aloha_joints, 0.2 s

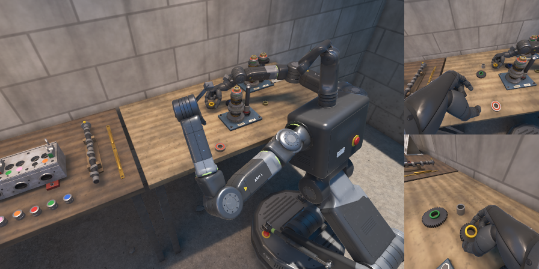R joints 103 9 -86 71 -102 47 -123, 632 140 41, -16 48 -86, 95 31 0, 29, tips 14 16 124, 15 77 125, 6 44 67, -9 40 59, -21 40 54. L joints 127 100 -64 107 119 -93 30, 349 415 255, 0 -50 -87, -100 0 0, 26, tips 15 -18 125, 15 -75 125, 7 -43 74, -10 -40 66, -22 -39 59. Torso joints 135. Base. Camera -269 820 842, 62 -41 -67, -59 -80 -5
[2.211, 1.738, -1.111, 1.874, 2.070, -1.619, 0.521, 0.27, 0.015, -0.018, 0.125, 0.015, -0.075, 0.125, 0.007, -0.043, 0.074, -0.010, -0.040, 0.066, -0.022, -0.039, 0.059, 1.789, 0.164, -1.509, 1.243, -1.779, 0.822, -2.142, 0.31, 0.014, 0.016, 0.124, 0.015, 0.077, 0.125, 0.006, 0.044, 0.067, -0.009, 0.040, 0.059, -0.021, 0.040, 0.054, 0.135, 0.000, 0.000, 0.000]

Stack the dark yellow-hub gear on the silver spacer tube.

[2.211, 1.739, -1.112, 1.875, 2.070, -1.619, 0.521, 0.27, 0.015, -0.018, 0.125, 0.015, -0.074, 0.125, 0.007, -0.043, 0.074, -0.010, -0.040, 0.065, -0.021, -0.039, 0.059, 1.881, 0.231, -1.487, 1.367, -1.787, 0.910, -2.011, 0.15, 0.016, 0.038, 0.120, 0.017, 0.055, 0.121, 0.006, 0.044, 0.064, -0.010, 0.041, 0.057, -0.021, 0.041, 0.052, 0.135, 0.000, 0.000, 0.000]
